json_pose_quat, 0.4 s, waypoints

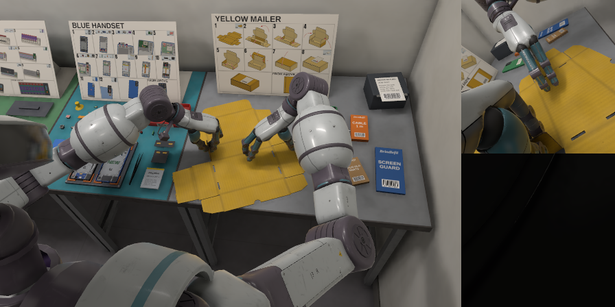R 717 -180 43, 0 0 -100, -45 89 0, 119, tips 22 -14 152, 30 130 154, 6 131 155. L 683 24 50, 0 0 -100, -52 85 0, 0, tips 22 -49 153, 31 -66 154, 7 -67 154. Base. Camera 22 -358 986, 55 25 -79, 29 -95 -10
{"right": {"position": [0.717, -0.180, 0.043], "rotation": [0.000, -0.233, 0.972, 0.000], "gripper": 0.119, "thumb": [0.022, -0.014, 0.152], "index": [0.030, 0.130, 0.154], "middle": [0.006, 0.131, 0.155]}, "left": {"position": [0.683, 0.024, 0.050], "rotation": [0.000, -0.270, 0.963, 0.001], "gripper": 0.000, "thumb": [0.022, -0.049, 0.153], "index": [0.031, -0.066, 0.154], "middle": [0.007, -0.067, 0.154]}, "base": [0.000, 0.000, 0.000]}

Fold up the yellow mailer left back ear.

{"right": {"position": [0.715, -0.180, 0.041]}, "left": {"position": [0.682, 0.024, 0.050], "rotation": [0.000, -0.269, 0.963, 0.001], "thumb": [0.025, -0.076, 0.140], "index": [0.029, -0.048, 0.146], "middle": [0.007, -0.058, 0.150]}}
